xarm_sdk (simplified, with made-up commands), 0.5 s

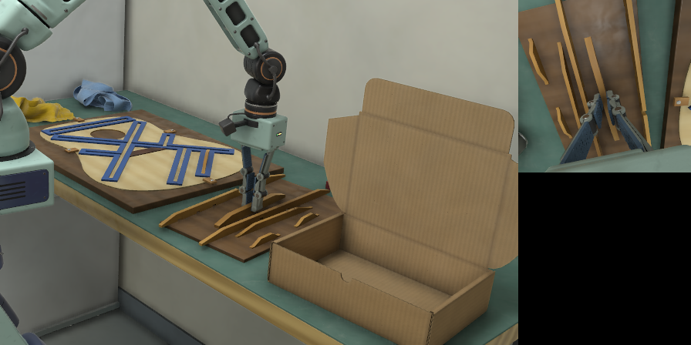R 531 -97 35, 0 0 -100, -29 96 0, 11. Base. Camera -408 -1232 633, 60 72 -34, 78 -62 8
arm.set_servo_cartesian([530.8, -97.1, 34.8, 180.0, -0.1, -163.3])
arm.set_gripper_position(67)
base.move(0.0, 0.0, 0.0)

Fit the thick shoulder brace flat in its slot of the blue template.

arm.set_servo_cartesian([530.5, -89.4, 68.2, 180.0, 0.0, -163.8])
arm.set_gripper_position(0)
